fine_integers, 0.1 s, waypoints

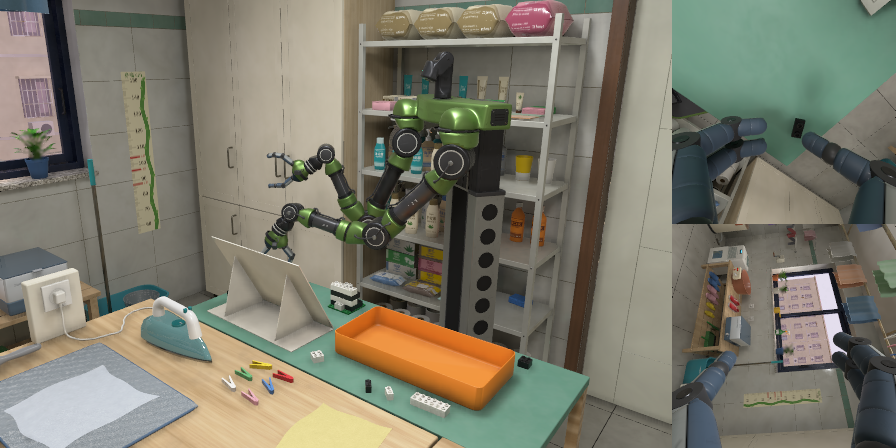R 608 -355 404, 97 -25 0, 0 0 100, 106, tips 0 -63 146, 12 61 147, -12 61 147. L 623 -155 59, -1 1 -100, 95 -32 -2, 33, tips 0 26 130, 12 -25 130, -12 -24 130. Base. Camera 889 1830 840, -23 -93 -29, -97 25 0
60826,-35540,40449,13146,10223,10252,10644,0,-6258,14583,1152,6094,14650,-1151,6097,14664,62310,-15507,5929,-25355,-18235,34,3347,0,2629,12955,1151,-2471,13036,-1152,-2385,13026,0,0,0

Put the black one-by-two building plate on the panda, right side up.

60848,-35466,40461,13201,10235,10279,10625,0,-6253,14588,1152,6080,14650,-1152,6084,14663,63881,-17983,3484,-26315,-17136,-28,2752,0,2395,12910,1152,-2164,13055,-1151,-2127,13064,-4,6,-14
